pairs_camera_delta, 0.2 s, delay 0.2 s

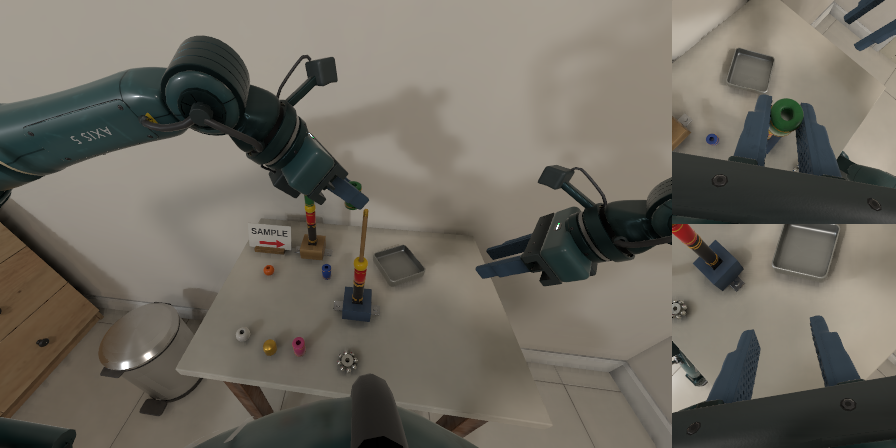R 256 61 412, -44 36 82, 67 -48 56, 43. L 25 -43 358, 65 36 67, 39 60 -70, 22. Base. Camera 511, 0 -76 -65

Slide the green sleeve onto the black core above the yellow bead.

R: position x=+0 y=+0 z=+0 | L: position x=+19 y=+2 z=+12 rotation rx=+0.2 ry=+0.0 rz=-0.1 grip=-21 | base forward=+0 left=+0 turn_left=+0.0
